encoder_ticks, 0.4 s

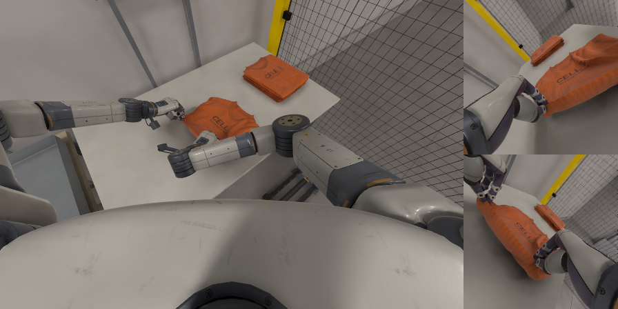R joints 60 -7 -104 91 15 -114 121, 450 95 940, 27 -12 -95, 88 -38 30, 0, tips 14 41 124, 22 50 126, 5 51 126, -13 47 122, -28 49 109. L joints 84 54 -122 86 4 8 78, 605 240 939, 21 -21 -96, -68 67 -29, 0, tips 15 -38 124, 21 -50 126, 8 -50 126, -13 -47 121, -28 -49 110. Torso joints 823. Base. Head 0 63. Camera 113 0 1514, 45 0 -89, 0 -100 0
2730,1970,862,3083,2215,753,3420,0,14,41,124,22,50,126,5,51,126,-13,47,122,-28,49,109,2998,2659,662,3031,2095,2140,2934,0,15,-38,124,21,-50,126,8,-50,126,-13,-47,121,-28,-49,110,823,0,0,2048,2049,2765

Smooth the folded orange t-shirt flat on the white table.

2675,1928,841,3013,2196,791,3433,0,19,76,106,18,28,115,5,40,120,-13,47,122,-27,50,109,2932,2678,687,3007,2088,2160,2899,0,19,-71,107,19,-29,115,5,-39,119,-13,-47,121,-28,-49,110,823,0,0,2048,2048,2764
